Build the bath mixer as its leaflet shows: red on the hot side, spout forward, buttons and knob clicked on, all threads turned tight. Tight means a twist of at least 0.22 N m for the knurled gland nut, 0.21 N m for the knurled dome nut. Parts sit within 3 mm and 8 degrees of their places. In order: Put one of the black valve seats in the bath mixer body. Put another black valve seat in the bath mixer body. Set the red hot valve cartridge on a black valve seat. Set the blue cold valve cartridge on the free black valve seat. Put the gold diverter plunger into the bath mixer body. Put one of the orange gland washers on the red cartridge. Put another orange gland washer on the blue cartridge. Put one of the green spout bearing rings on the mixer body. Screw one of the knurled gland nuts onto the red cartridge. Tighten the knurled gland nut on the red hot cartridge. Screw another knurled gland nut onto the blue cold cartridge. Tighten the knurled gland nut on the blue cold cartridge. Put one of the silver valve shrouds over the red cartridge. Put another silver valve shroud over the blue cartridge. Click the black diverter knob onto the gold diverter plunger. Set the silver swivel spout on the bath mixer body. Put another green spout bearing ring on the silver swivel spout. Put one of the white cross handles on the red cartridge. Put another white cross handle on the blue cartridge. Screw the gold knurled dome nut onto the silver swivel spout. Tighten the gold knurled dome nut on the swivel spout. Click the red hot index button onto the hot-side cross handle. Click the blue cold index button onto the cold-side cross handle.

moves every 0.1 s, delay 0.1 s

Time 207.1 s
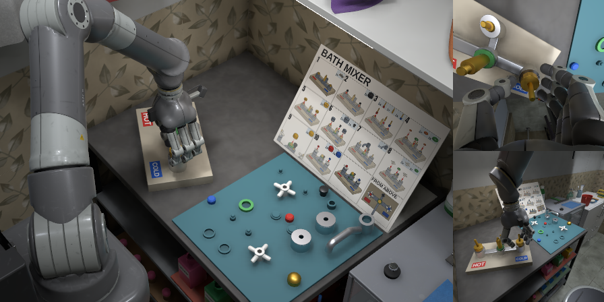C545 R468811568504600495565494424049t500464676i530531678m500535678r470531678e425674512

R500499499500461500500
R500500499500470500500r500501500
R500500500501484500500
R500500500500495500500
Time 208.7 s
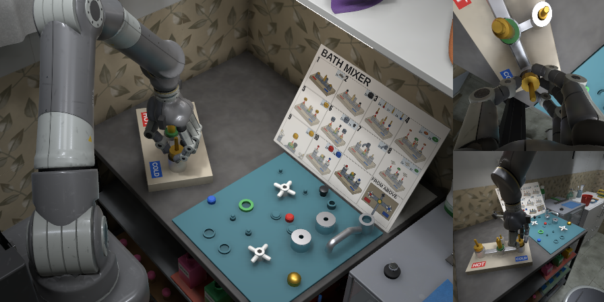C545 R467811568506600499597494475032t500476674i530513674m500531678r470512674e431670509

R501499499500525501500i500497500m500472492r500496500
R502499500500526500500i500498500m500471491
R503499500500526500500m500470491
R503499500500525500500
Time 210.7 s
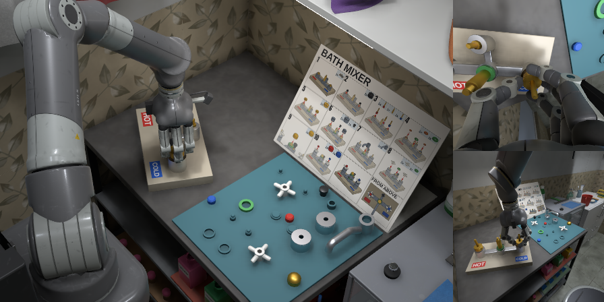C545 R467811569501600494520494402031t500478675i530504672m500533680r470506672e420678513

hold
hold
R500500499500500500500
hold
hold
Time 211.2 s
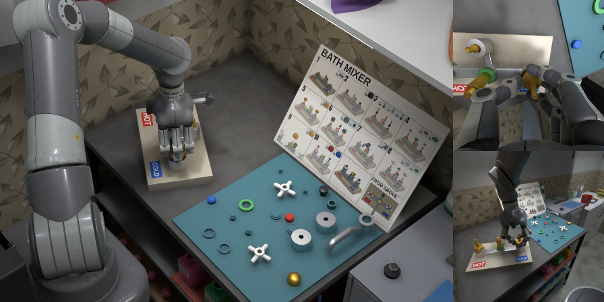C545 R467811569501600494518494402031t500479675i530504672m500533680r470506672e420678514

hold
R500500500500500500500
hold
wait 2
R501499498500502500500t500517493m500476493
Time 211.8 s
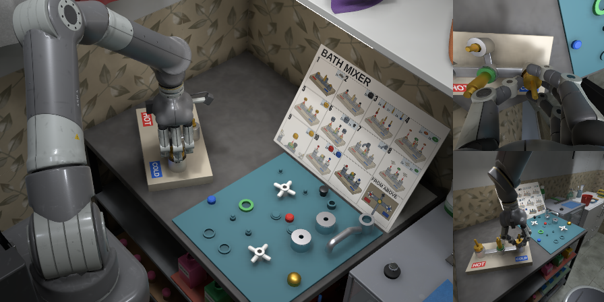C545 R467811569501600494519494402031t500479674i530505672m500533680r470506672e420678514

R502499497t500505498i500501500m500492498
Rt500499500m500501500r500501500
Rt500498500i500503500m500502500r500503500
R502500498t500498500i500504501m500504500r500504501
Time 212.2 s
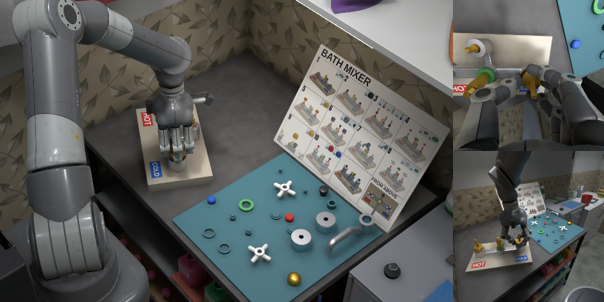C545 R468811569501600494518494402036t500475675i530506672m500535680r470507672e420678514

R501500499500499500500t500497500i500506501m500504500r500506501
R500500499500488500500t500489500i500520504m500506499r500519504
R500500498500476500500t500487500i500521505m500501498r500520504
R500500498500465500500t500492500i500518504m500497498r500517503
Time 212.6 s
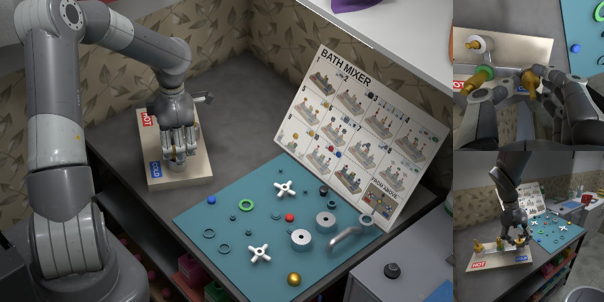C545 R468811569502600494530494405047t500469675i530518675m500539680r470519675e421678513

R500500498500456500500t500498500i500510502m500494499r500509502
R500499499501453500500i500505501r500505501
R499499499501454500500
R499499499500461500500
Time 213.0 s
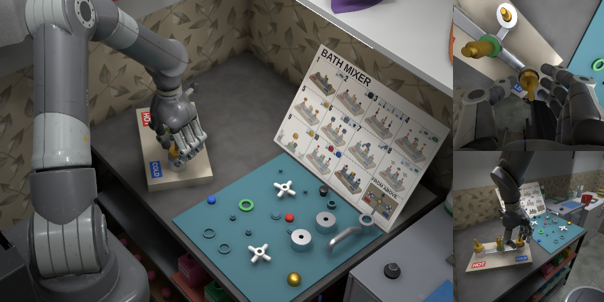C545 R468811568505600497583494444047t500464675i530532678m500534678r470532678e427673511

R500500499500470500500i500501500
R500500500500484500500
hold
R500500500500500500500
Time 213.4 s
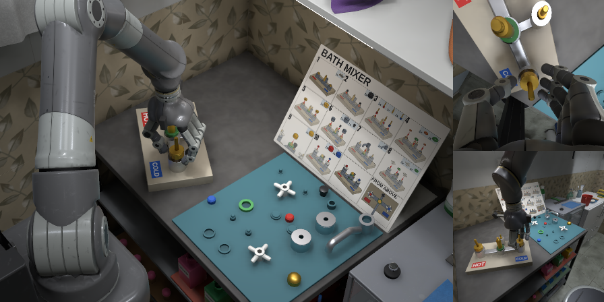C545 R468811568506600499597494478046t500464675i530533678m500534678r470532678e432670509

hold
Rt500503500i500496500m500495499r500497500
Rt500511500i500489500m500488499r500489500
Rt500511500i500489500m500488500r500489500
Rt500511500i500489500m500501500r500489500
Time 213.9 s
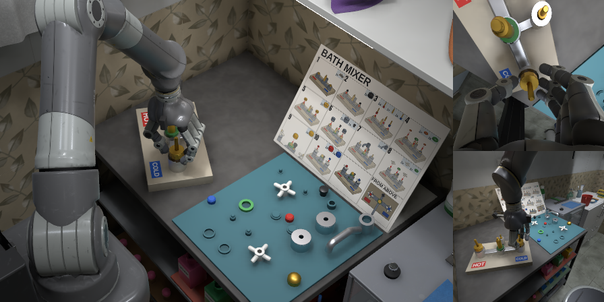C545 R468811568506600499597494478036t500470676i530526678m500529678r470526678e432670509

Rt500504499i500500499m500497499r500500499
Rt500515494i500496498m500489496r500496498
R501500499t500524489i500491496m500481494r500492496
Rt500527488i500489496m500479494r500489496
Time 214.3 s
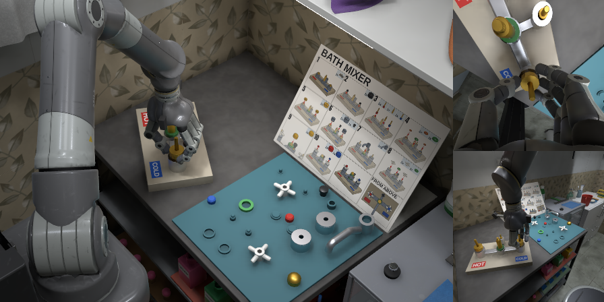C545 R467811568506600499597494478033t500474675i530518676m500531678r470518676e431670509

R502499499500502500500t500528488i500490497m500476493r500490497
R502499499500511500500t500526489m500475493
R502499499500521500500i500496499m500473492r500496499
R502499500500525500500t500526489m500471492r500497500
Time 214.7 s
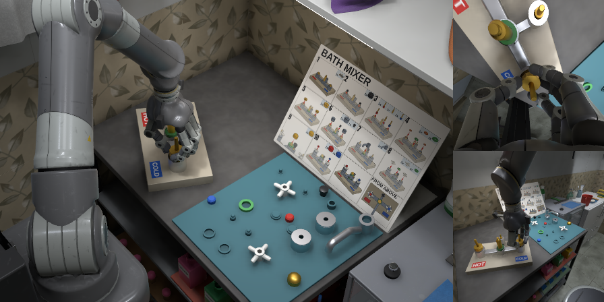C545 R467811568506600498594494467032t500477674i530509673m500532679r470509673e430670509

R503499501500526500500i500498500
R503499500500526501500
R503500499500526501500
R504500500500527500500m500468490
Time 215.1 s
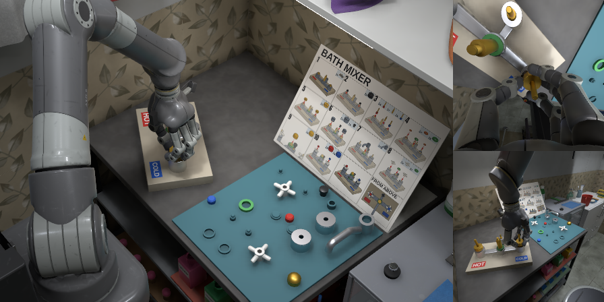C545 R466811568504600496575495434032t500479674i530506673m500534680r470506673e426673511

R505499500500527499500m500467489
R504499499499527500500t500525489i500500501m500465488r500498499
R505499499500527500500i500499500
R505499499500528500500
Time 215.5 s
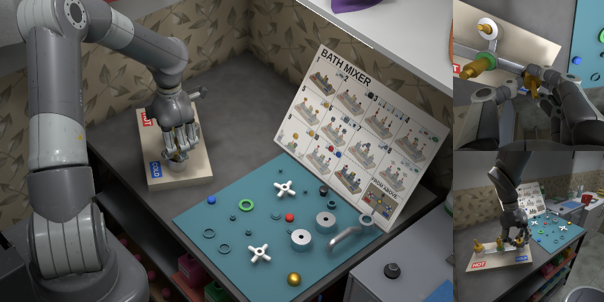C545 R467811569502600495545494411031t500479674i530505673m500533680r470506672e423676512

R502499498500526500500t500524490m500467489
R503499498500516500500t500525489m500466488
hold
hold
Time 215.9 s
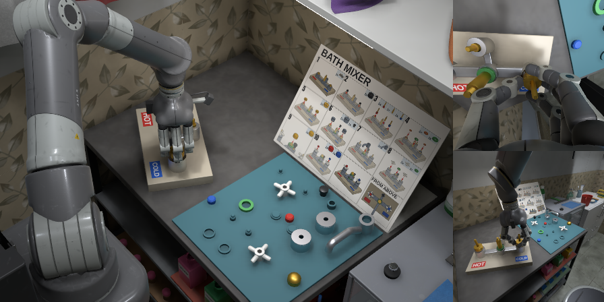C545 R467811569500600494519494402031t500479674i530503672m500533680r470505672e420678514

R500499499500500500500
Ri500503501m500465488
hold
hold
R500500499500500500500
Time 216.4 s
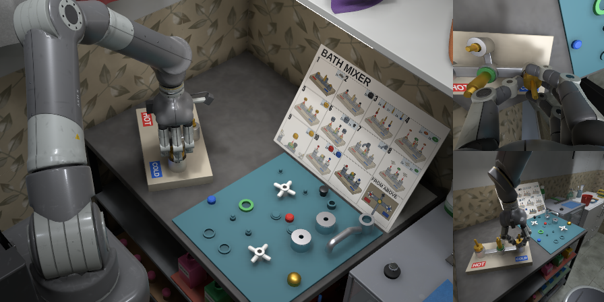C545 R467811569500600494519494402031t500479674i530503672m500534680r470505672e420678514

hold
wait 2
Rt500523490m500470490
R501499499500502500500t500511496i500501501m500483496
R502499497500503500500t500499500i500501500m500499500
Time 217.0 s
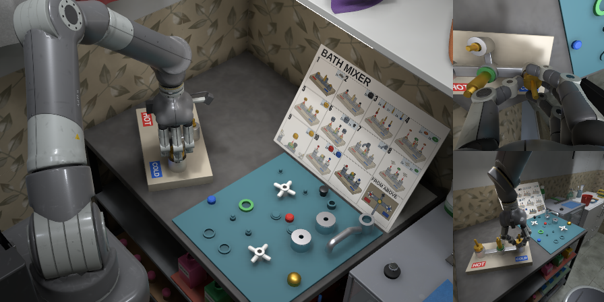C545 R467811569501600494519494402032t500479674i530503672m500534680r470505672e420678514

R503499497t500498500i500502500m500501500r500502500
Rt500498500i500504501m500503500r500503501
R502500498500501500500t500498500i500505501m500504500r500505501
R501500499t500492500i500517503m500507499r500517503
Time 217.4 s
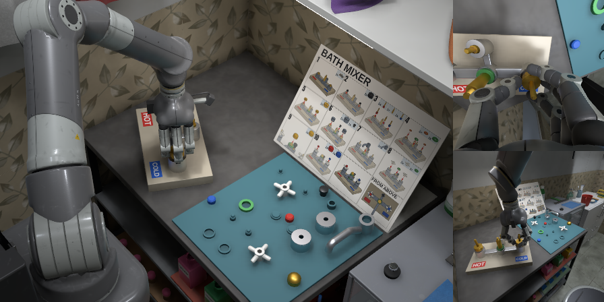C545 R468811569500600494517494402039t500474675i530507672m500537680r470507673e420678514

Rt500488500i500522504m500504498r500521504
Rt500489500i500520504m500499498r500519504
Rt500495501i500513503m500494499r500512503
Ri500507502
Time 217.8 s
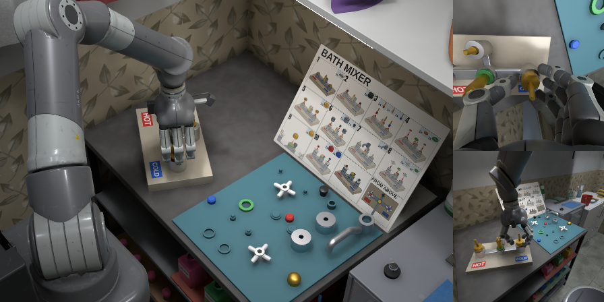C545 R468811569500600494517494402051t500464675i530529677m500538678r470529677e420678514

Rt500501500m500496500r500504501
Rt500501500
Ri500501500
hold
R500500499500492500500m500499500
R500500498500481500500
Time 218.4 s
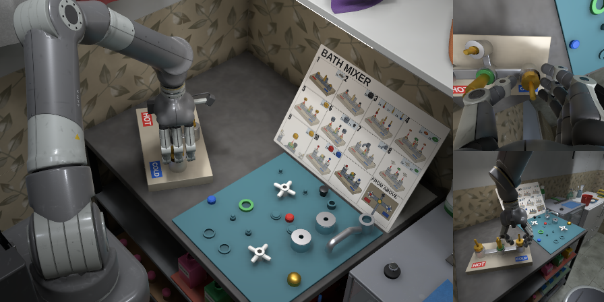C545 R468811569500600494517494402047t500464676i530533678m500534678r470533678e420678514

R500500498500469500500
R500500498500459500500
R499500499501460500500
R499499499501467500500
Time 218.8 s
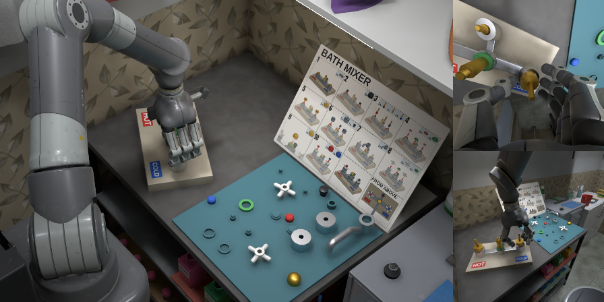C545 R468811568503600495565494424046t500464676i530533678m500533678r470533678e426674511

R500499499500479500500
R500500500500491500500
hold
R500500499
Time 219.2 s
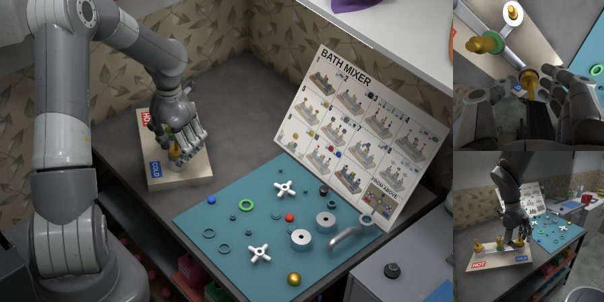C545 R468811568505600497583494444046t500464676i530533678m500533678r470533678e428672510

Rt500501500m500499500r500499500
Rt500509500i500491500m500490500r500490500
Rt500512500i500488500m500487500r500488500
Rt500512500i500488500m500492500r500487500
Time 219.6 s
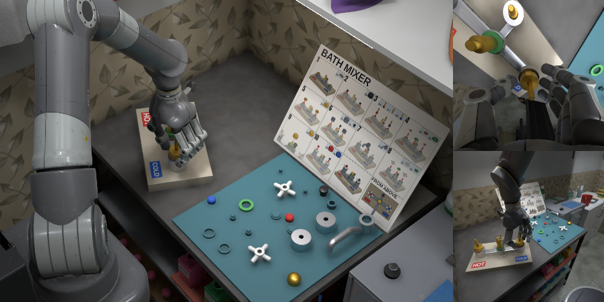C545 R468811568505600497582494444038t500468676i530528678m500529679r470528678e428672510

Rt500501500i500495500m500501499r500494500
Rt500499499i500495500r500495499
Rt500509497i500498499m500491497
Rt500521493i500492497m500484496r500491497
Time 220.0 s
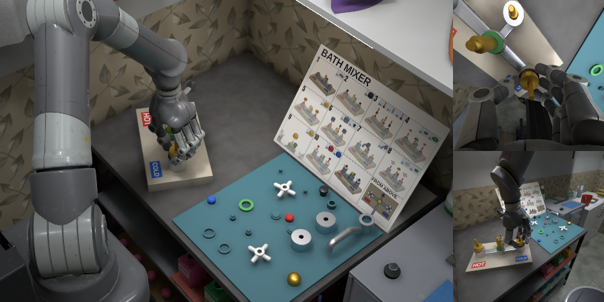C545 R468811568505600497582494444036t500471676i530519678m500530679r470518678e428672510

Rt500531487i500488495m500479494r500487495
Rt500531486i500488495m500477493r500488495
Ri500492497m500475493
R503499498500501500500t500527488m500473492
